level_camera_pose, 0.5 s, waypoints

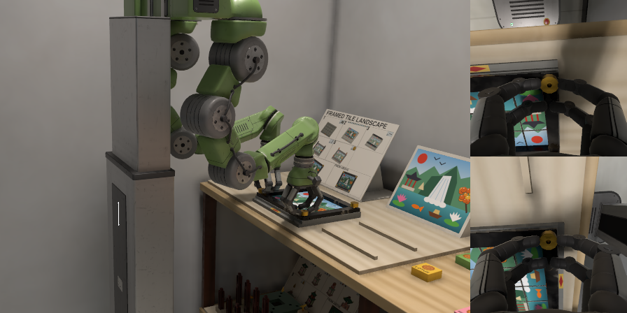R 216 536 1579, 0 100 0, -90 1 -43, 20, tips 18 -18 131, 18 18 131, -18 9 128, -18 -9 128. L 124 536 1793, -1 100 0, -38 -1 93, 20, tips 19 19 131, 18 -18 131, -18 -9 128, -18 9 128. Base. Camera 581, 1 22 97, 100 -3 0
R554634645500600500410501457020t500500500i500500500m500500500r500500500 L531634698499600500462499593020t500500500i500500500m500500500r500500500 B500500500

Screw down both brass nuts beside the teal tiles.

R559634644501600500423501563006t500503498i500493497m500502500r500498500 L530634694499600500567501574006t499496498i500504499m500496501r500504501
